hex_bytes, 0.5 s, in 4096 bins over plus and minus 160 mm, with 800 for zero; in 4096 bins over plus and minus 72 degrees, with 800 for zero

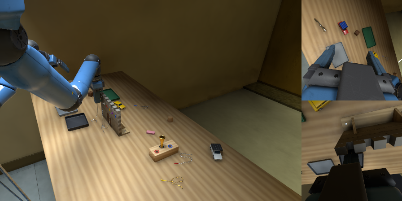R -288 533 967, 0 100 0, 54 0 -84, 3. L -521 412 1076, 23 77 60, 96 -30 2, 94. Base. Camera 1455, 1 48 88, 100 -2 0

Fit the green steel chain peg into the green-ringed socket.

83A8007FE800800800FFF800800800800800800000800800800
